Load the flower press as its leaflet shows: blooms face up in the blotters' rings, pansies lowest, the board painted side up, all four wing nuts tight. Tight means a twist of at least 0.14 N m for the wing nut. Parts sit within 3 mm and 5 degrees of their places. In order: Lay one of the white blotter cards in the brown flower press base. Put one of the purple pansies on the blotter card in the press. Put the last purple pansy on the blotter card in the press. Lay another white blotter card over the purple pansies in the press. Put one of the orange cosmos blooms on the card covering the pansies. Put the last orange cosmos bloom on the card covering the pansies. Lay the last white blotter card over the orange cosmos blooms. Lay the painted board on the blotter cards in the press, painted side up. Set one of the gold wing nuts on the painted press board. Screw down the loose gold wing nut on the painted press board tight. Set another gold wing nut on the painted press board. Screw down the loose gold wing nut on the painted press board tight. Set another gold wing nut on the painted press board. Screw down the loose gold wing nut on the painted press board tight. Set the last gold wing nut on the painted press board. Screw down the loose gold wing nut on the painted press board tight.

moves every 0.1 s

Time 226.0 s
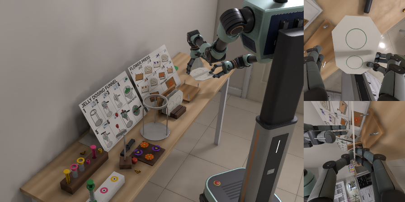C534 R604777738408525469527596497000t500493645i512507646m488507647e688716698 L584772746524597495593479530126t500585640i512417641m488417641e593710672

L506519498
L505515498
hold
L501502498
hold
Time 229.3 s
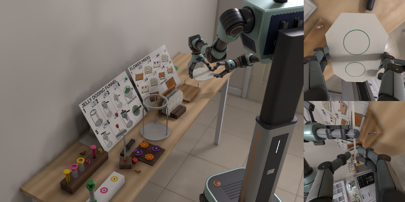C534 R609776739408525469527596497016t500483646i512516646m488516647e692718697 L586781745522597494594481530126t500576645i512433646m488433647e594709673

R513495503 L494501503503507502500
L487504506505514504500
L484506508506521505500
R500499499 L485506509506524505500
L486506509506525506500
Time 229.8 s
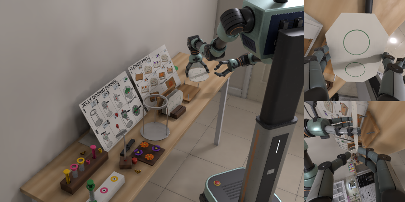C534 R613774741408525469527596497016t500483646i512516646m488516647e694718696 L580783749515599497599485501126t500576645i512433646m488433647e591707676

L487505509506525507500
L488505508505526507500
L489506508504525507500
L490507507504522507500
L492507506503518506500
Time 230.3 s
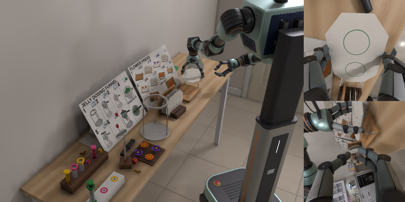C534 R613774741408525469527596497016t500483646i512516646m488516647e694719696 L574787754502600501590499457126t500576645i512433646m488433647e590703680

L496504502502511504500
L499500500
hold
hold
hold
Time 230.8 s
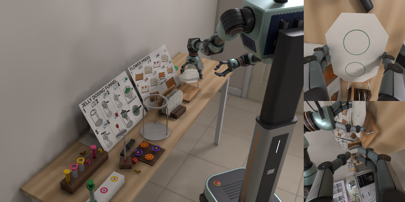C534 R613774741408525469527596497016t500483646i512516646m488516647e694719696 L572789756499600503586503448126t500576645i512433646m488433647e590702681

hold
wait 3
L496500487t500494502
L493502475t500495502i500508502m500506501
L490503465499500500500t500496502i500507502
L488503462i500506502m500504501
